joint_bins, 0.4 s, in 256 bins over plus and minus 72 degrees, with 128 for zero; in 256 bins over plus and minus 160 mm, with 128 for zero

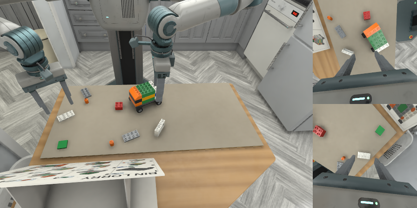R joints 98 42 -103 104 -87 81 29, 601 -225 87, 1 0 -100, 54 -84 1, 76. L joints 105 35 -105 105 -80 81 -21, 587 160 141, 0 0 -100, -100 -1 0, 76. Torso joints 569. Base. Camera 1064 92 594, -67 9 -74, 8 100 5

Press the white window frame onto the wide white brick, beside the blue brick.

126 128 125 129 126 124 129 152 118 120 128 101 125 126 72 152 128 128 128 128
